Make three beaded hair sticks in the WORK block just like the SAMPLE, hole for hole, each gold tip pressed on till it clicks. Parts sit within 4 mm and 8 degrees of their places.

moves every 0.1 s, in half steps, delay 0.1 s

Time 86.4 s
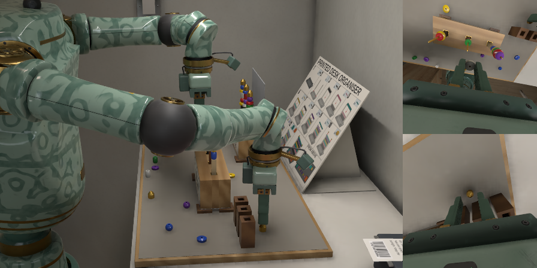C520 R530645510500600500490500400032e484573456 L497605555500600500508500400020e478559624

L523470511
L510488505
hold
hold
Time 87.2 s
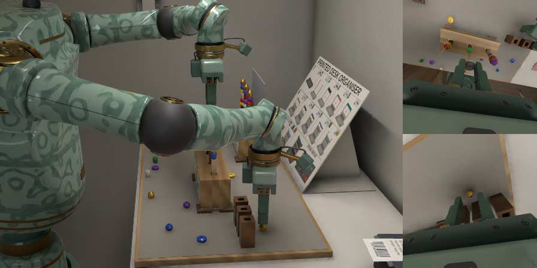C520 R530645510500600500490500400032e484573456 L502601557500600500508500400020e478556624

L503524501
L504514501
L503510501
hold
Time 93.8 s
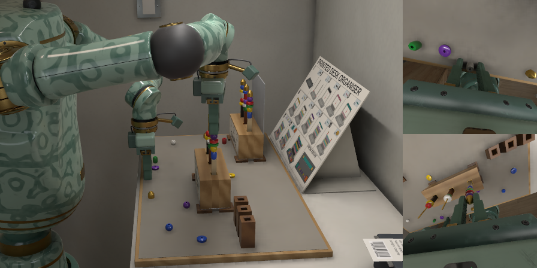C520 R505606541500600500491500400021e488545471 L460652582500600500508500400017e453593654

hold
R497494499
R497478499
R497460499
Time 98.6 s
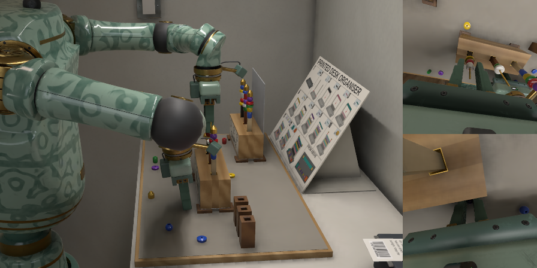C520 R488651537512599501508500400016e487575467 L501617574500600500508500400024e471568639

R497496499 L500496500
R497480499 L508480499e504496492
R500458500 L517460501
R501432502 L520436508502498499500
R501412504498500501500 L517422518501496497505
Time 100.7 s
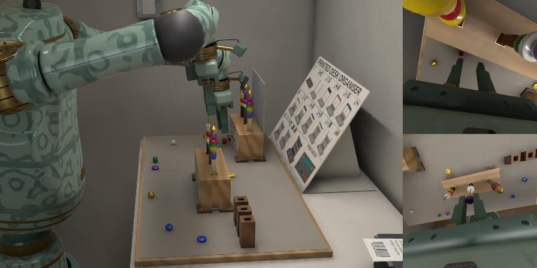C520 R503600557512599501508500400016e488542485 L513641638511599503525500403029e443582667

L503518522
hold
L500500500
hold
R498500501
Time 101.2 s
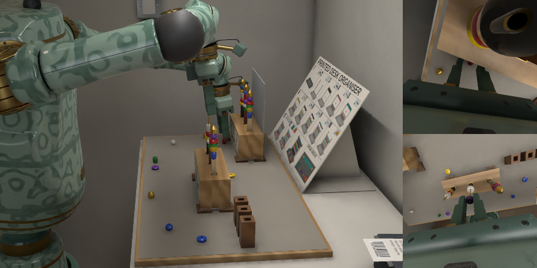C520 R503600557512599501508500400016e488542485 L514645643511599503526500403029e441584668

R496512499 L499498498
R494524500
R498526501
R504518499
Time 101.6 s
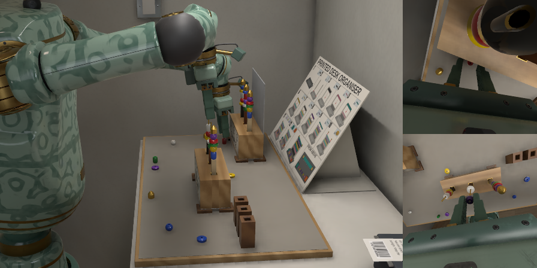C520 R503603557512599501508500400016e488543485 L514645643511599503526500403029e441584668

R506514498
R504510499
hold
hold
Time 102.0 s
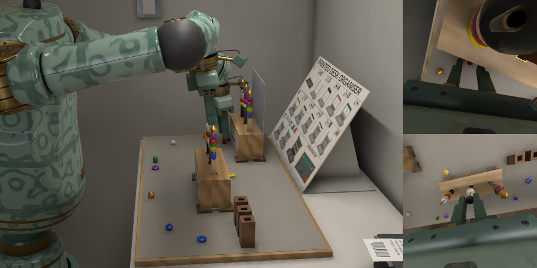C520 R504606557512599501508500400016e489545485 L514645643511599503526500403029e441584668

hold
R497512499
R497526499e504524501
R498536501
R498536501
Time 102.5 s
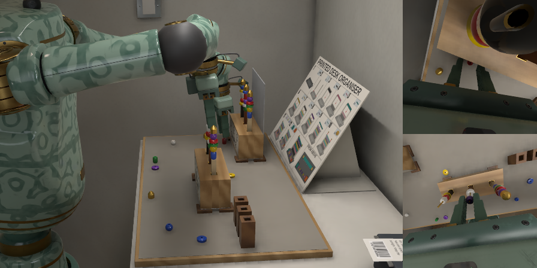C520 R504609557512599501508500400016e489548485 L514645643511599503526500403029e441584668

R497530499
R497520499
R498510501
R498504501500500500512
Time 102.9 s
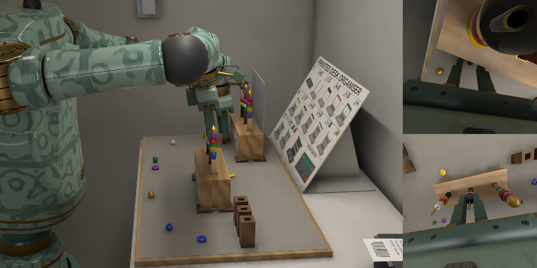C520 R503615557512599501508500400016e490552485 L514645643511599503526500403029e441584668

hold
R499500498
hold
R500496500
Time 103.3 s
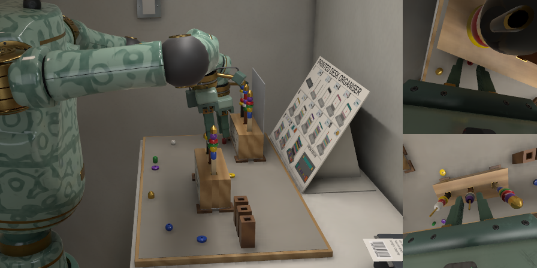C520 R503616557512599501508500400028e490553485 L514645643511599503526500403029e441584668

R509482501
R518464502
R522450507
R520450516499500503500
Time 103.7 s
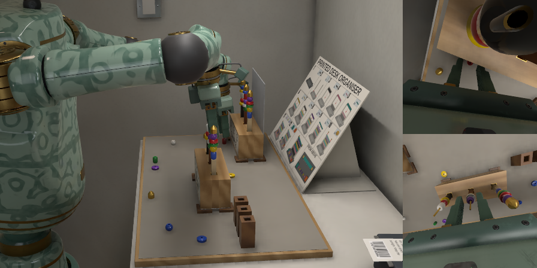C520 R505612558512599501508500400028e490551486 L514645643511599503526500403029e441584668

R520486533499500504500
R521532550499500504509
R524566557499500504500
R524580557500500506500
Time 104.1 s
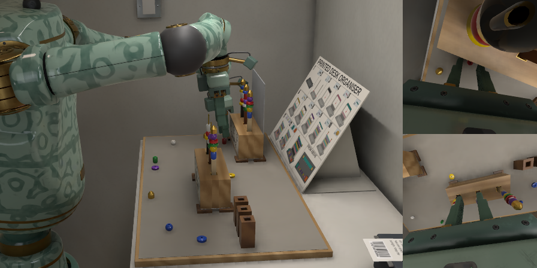C520 R510610564509600501508500400033e489550493 L514645643511599503526500403029e441584668

R520586552500500506500
R518590547501500504500
R516594541501500504500
R513594533500500506500
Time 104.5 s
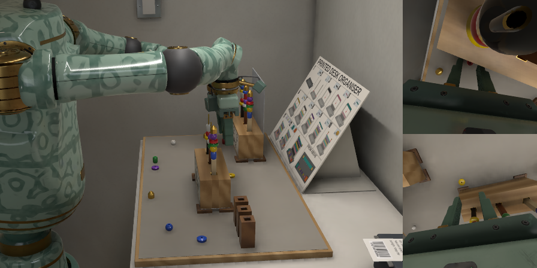C520 R515627575504600500508499400037e486563508 L514645643511599503526500403029e441584668

R507578521
R502558512501500502500
R501532504
hold
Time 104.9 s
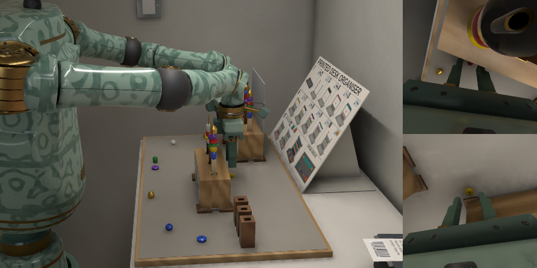C520 R516644580500600499508499400037e480575519 L514645643511599503526500403029e441584668

hold
hold
R497516499
R497532499
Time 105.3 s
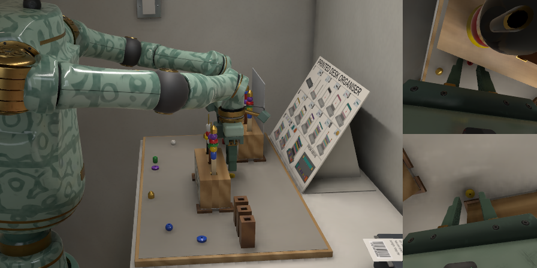C520 R517645580500600500508500400037e480576520 L514645643511599503526500403029e441584668

R498534501
R500524500
R500512500
hold
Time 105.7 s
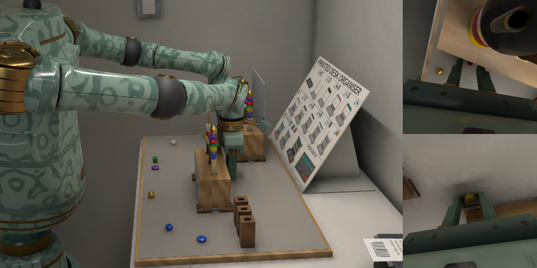C520 R516652580500600500508500400037e478579522 L514645643511599503526500403029e441584668

hold
hold
R499498498500500500464
hold
hold
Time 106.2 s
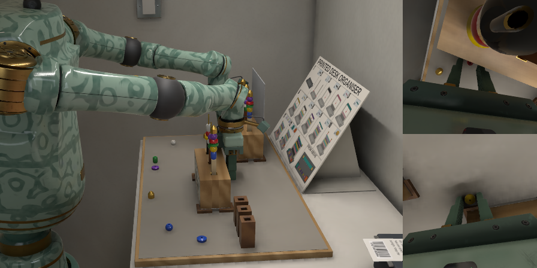C520 R516652580500600500508500400020e478580522 L514645643511599503526500403029e441584668

hold
R498488501
R498472501
R500448500
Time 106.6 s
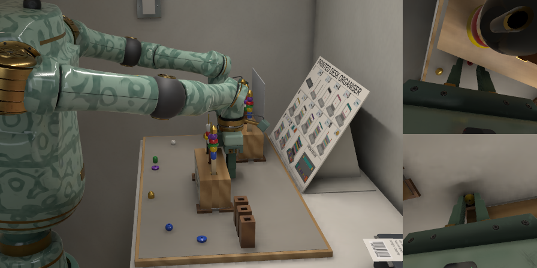C520 R516650581500600500508500400020e478579521 L514645643511599503526500403029e441584668

R499424498
R497406499
R497402497
R492402496e511438484
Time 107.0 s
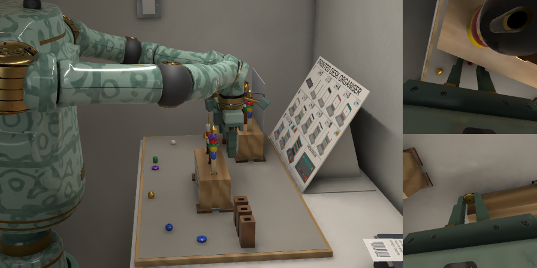C520 R516634580500600500508500400020e482571518 L514645643511599503526500403029e441584668

R490402495
R485404492
R477406489
R467412484
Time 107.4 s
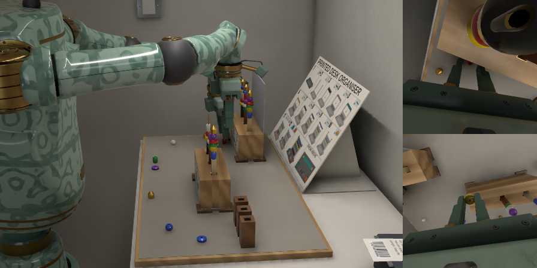C520 R514613579500600500508500400020e484559514 L514645643511599503526500403029e441584668

R454420477
R447440476
R452466478
R465486484
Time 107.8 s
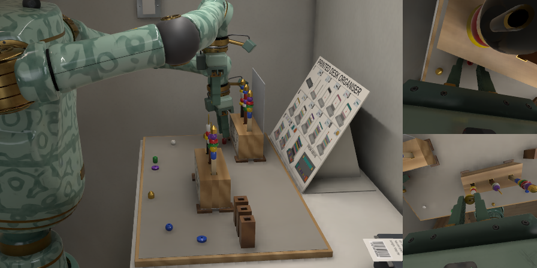C520 R505598575501600500508500400020e486547506 L514645643511599503526500403029e441584668

hold
hold
hold
hold
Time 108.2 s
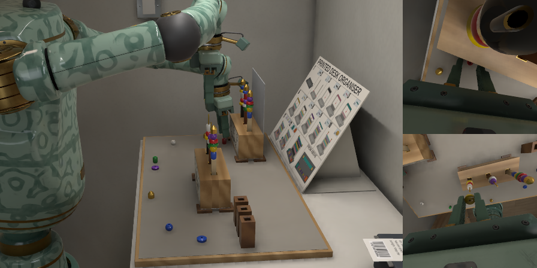C520 R502597574500600500508500400020e486545503 L514645643511599503526500403029e441584668

R496524499
R492544501
R496540501
R502524499
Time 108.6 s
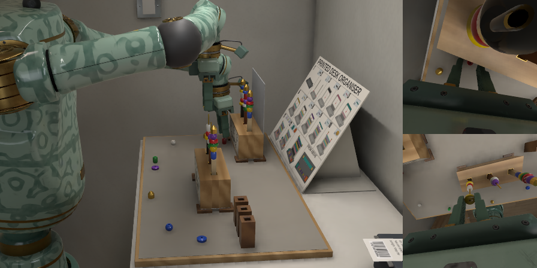C520 R501603574500600500508500400020e487548503 L514645643511599503526500403029e441584668

R504514499
R504510499
hold
hold
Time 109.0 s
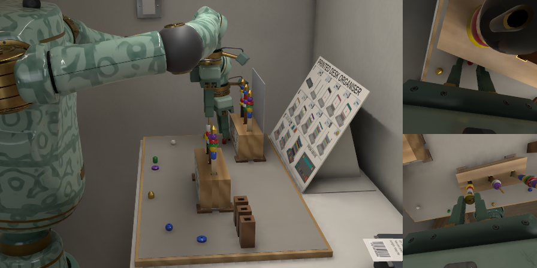C520 R502607574500600500508500400020e487550503 L514645643511599503526500403029e441584668

hold
R497510499 L499516498
R497520499 L501530497
R498524501 L500532500
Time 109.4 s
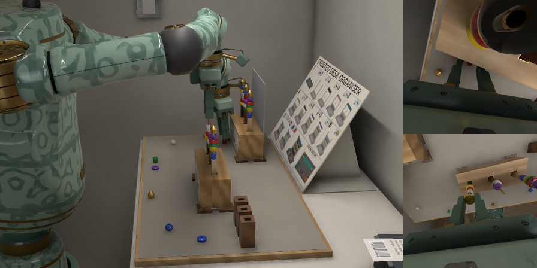C520 R502608573500600500508500400020e487551503 L514647642511599503526500403029e441584668

R498520501 L500524500
R498514501 L498514501
R497506499
hold
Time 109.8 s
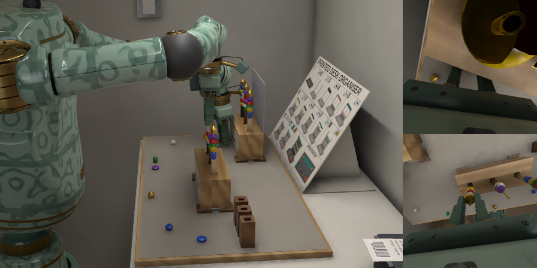C520 R502612574500600500508500400020e487554503 L514652643511599503526500403029e441587666

hold
hold
R500498500500500500512 L499498498500500500471
hold
hold
